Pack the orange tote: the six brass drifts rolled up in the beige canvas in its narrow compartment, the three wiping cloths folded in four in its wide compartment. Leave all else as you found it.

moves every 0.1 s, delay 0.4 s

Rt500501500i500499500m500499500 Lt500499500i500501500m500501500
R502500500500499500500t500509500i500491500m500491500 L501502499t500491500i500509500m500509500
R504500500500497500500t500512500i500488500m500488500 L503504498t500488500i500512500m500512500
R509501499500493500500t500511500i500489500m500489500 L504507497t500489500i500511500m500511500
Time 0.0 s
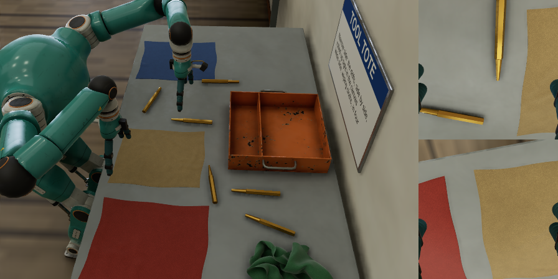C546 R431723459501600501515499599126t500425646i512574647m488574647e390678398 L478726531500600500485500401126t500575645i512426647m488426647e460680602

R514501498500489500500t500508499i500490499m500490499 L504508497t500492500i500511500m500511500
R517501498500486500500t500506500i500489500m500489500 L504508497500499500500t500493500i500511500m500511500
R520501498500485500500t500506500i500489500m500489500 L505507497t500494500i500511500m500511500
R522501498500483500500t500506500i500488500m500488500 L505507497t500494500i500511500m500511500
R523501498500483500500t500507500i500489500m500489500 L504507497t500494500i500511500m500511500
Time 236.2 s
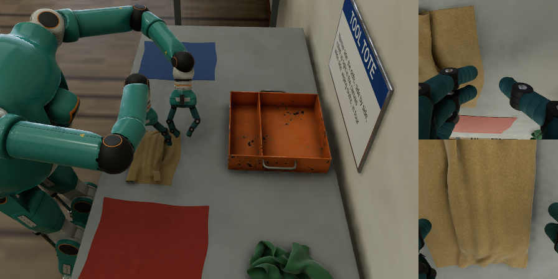C546 R449744489504600500400504504122t500430646i512569647m488569646e443679415 L478744501498587450600500496022t500520645i512481647m488481647e436688591

R499503498 L499506496
R499504498 L500507497
R500504499 L500507498
R500504499 L500506499
R500503500e501498501 L500505500
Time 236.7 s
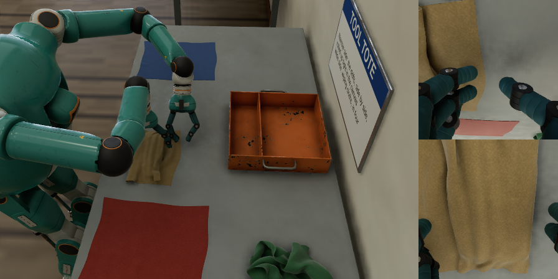C546 R449745488504600500400504504122t500430646i512569647m488569646e443679414 L477748498498587450600500496022t500520645i512481647m488481647e436690589

R500503500 L501503500
R500504500 L502502500
R501504500 L503502500
R501504500 L504502500
R500504500 L504502500
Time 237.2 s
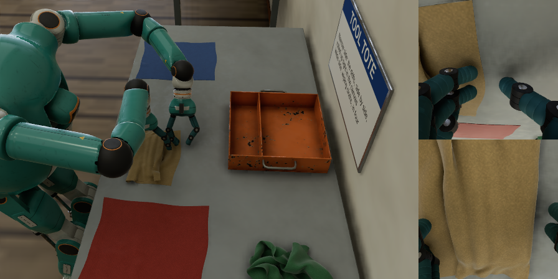C546 R449747487504600500400504504122t500430646i512569647m488569646e443680413 L477750497498586450600500496022t500520645i512481646m488481647e437692588

R500504500 L504502500
R500503500
R501503500 L503502501
Li500502500
L501502500
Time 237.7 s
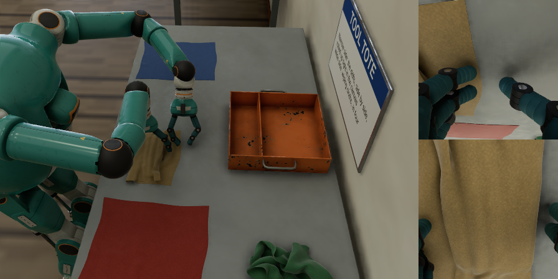C546 R449749487504600500400504504122t500430646i512569647m488569646e443681413 L478750497498586450600500496023t500520645i512480646m488481647e437692587

R500500500
hold
Rt500504500i500496500m500495500
Rt500512500i500488500m500488500
Ri500488500m500488500 L500503500i500502501
Rt500509500i500489500m500488500
Rt500505500i500490500m500495500 L500504500i500502501
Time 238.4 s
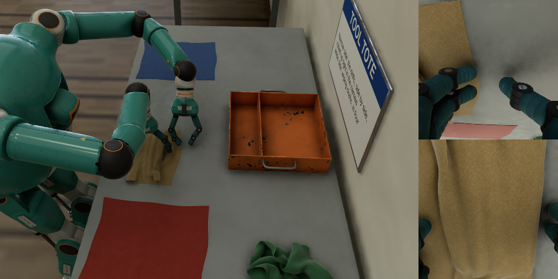C546 R449750487504600500400504504121t500430646i512569647m488568646e443682413 L479750497498587450600500496023t500520645i512480646m488481647e437692587

Rt500504500i500495500m500494500 Li500502500
Rt500505499i500495500m500494500
R500500500t500497500i500498500m500498500
Rt500509501i500487501m500487501
R499500500t500524500i500477500m500477500
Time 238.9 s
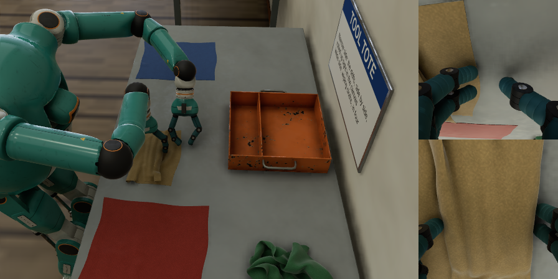C546 R449750487504600500400504504094t500444646i512556646m488555646e443682413 L479750497498587450600500496022t500520645i512481647m488481647e437692587

R498500500t500535496i500469498m500470498
R496501500t500534495i500472497m500472497
R496502500t500529496i500477497m500477497
R496505499t500521497i500483498m500483498 Li500501501
R497508499i500487498m500487498
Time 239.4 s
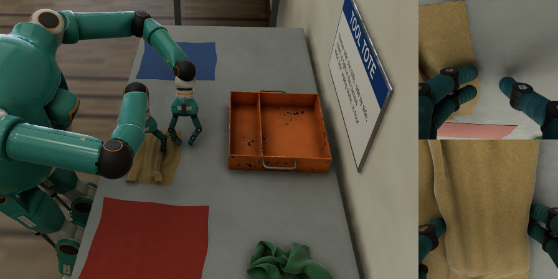C546 R448750487504600500400504504086t500447646i512550647m488549647e443682413 L479750497498587450600500496022t500520645i512481647m488481647e437692587

R497508499t500510499i500492499m500491499 Li500500501
R497508499t500506500i500495500m500495500
Rt500504500i500495500m500495500
R500507499t500502501 Li500499501
Rt500501501i500497500m500497500
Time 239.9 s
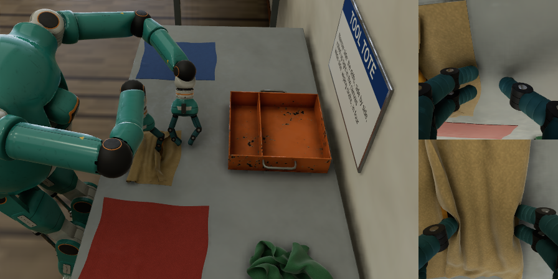C546 R447748488506600501400506504059t500459645i512535646m488535646e443680413 L479750497498586450600500496022t500520645i512482647m488481647e437692587

hold
Rt500500501i500498501m500498501
Rt500499501
Ri500498500m500498500 Li500499501
hold
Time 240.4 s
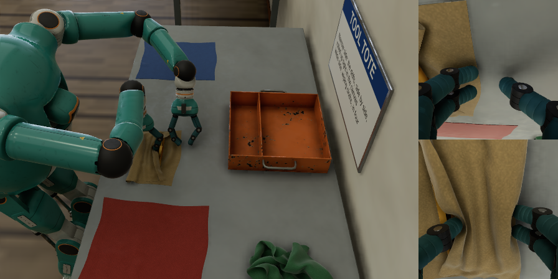C546 R446749488505600501400505504051t500464644i512532646m488532646e443681414 L479750497498587450600500496022t500520645i512482647m488481647e437692587

hold
Rm500498500 Li500498501
hold
Rt500499501
Ri500498500
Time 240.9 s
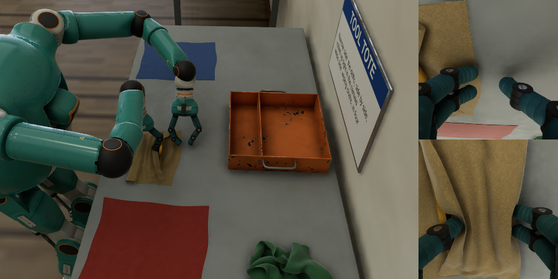C546 R446749488505600501400505504051t500464644i512533646m488532646e443681414 L479750497498587450600500496022t500520645i512482647m488481647e437692587

hold
hold
Rm500498500
hold
hold
hold
Li500498501
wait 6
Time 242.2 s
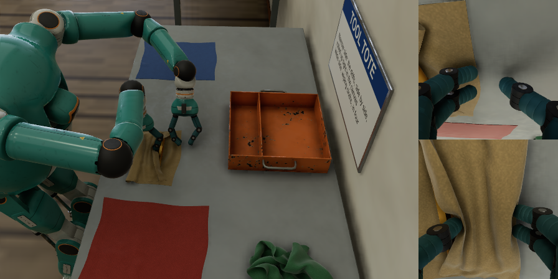C546 R446749488505600501400505504052t500464644i512533647m488533647e443681414 L479750497498587450600500496022t500520645i512481646m488481647e437692587

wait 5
Li500498501
hold
hold
R501505499
R501502499
R501499499
R501496499
R500494500
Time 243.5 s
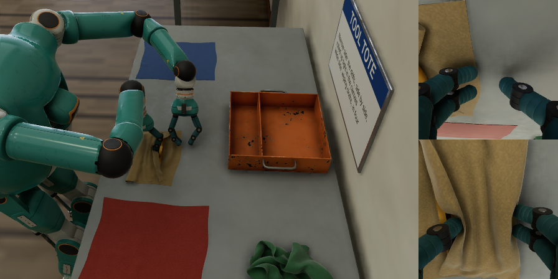C546 R446748488505600501400505504052t500464644i512533647m488533647e443681414 L479750497498587450600500496022t500520645i512481646m488481647e437692587

R500494500
hold
R500499500
hold
Li500499501
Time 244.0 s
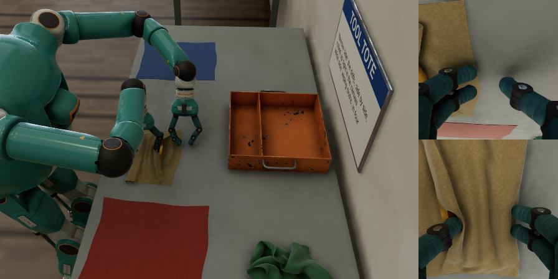C546 R446746488504600500400504504051t500463645i512531647m488531647e443680413 L479750497498587450600500496023t500520645i512480646m488481647e437692587

hold
Rt500493501i500508501m500508501
Rt500481502i500523502m500523502
R501501500t500471500i500530500m500531500
R501501500500500501500t500478499i500526499m500527499 Li500500501
R502500500t500487498
hold
R502500500500500501500m500502499
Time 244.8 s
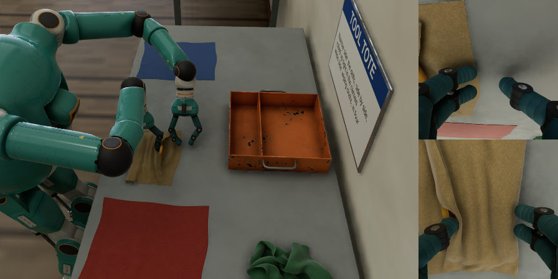C546 R446746488504600500400504504067t500456647i512540648m488539648e443679413 L479750497498587450600500496023t500520645i512480646m488481647e437692587

hold
R502501500
R502500500500500501500
R502500500
R502500499500500501500
